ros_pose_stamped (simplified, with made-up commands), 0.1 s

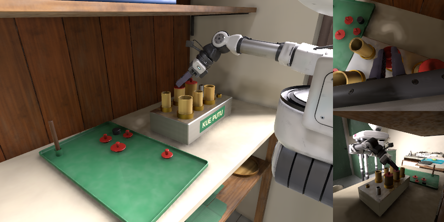R 804 -188 183, 51 51 -70, 71 -71 0, 12. Base. Camera 154 345 420, 75 -53 -40, -59 -81 -3
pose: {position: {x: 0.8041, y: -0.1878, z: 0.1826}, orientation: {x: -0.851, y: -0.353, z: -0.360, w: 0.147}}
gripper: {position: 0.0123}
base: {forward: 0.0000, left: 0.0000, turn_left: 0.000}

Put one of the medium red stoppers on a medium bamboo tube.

pose: {position: {x: 0.8040, y: -0.1877, z: 0.1816}, orientation: {x: -0.852, y: -0.353, z: -0.357, w: 0.148}}
gripper: {position: 0.0323}
